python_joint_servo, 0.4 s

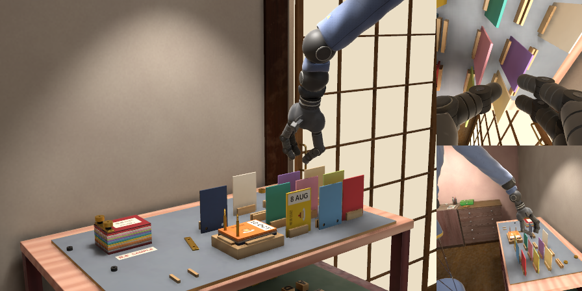R joints 9 135 -47 117 -40 1 136, 404 -896 208, 14 -41 -90, 84 -43 32, 18, tips 0 -21 177, 15 20 178, -15 19 178. Torso joints 617. Base. Camera 377 673 552, 17 -97 -20, -99 -17 -2
arm.servo_j([0.164, 2.362, -0.816, 2.039, -0.701, 0.015, 2.367])
arm.gripper.move(0.018)
arm.move_thumb(0.000, -0.021, 0.177)
arm.move_index(0.015, 0.020, 0.178)
arm.move_middle(-0.015, 0.019, 0.178)
torso.move(0.617)
base.move(0.000, 0.000, 0.000)

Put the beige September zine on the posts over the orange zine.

arm.servo_j([-0.076, 2.315, -0.674, 1.802, -0.930, 0.193, 2.418])
arm.move_thumb(0.000, -0.022, 0.176)
arm.move_middle(-0.015, 0.020, 0.178)
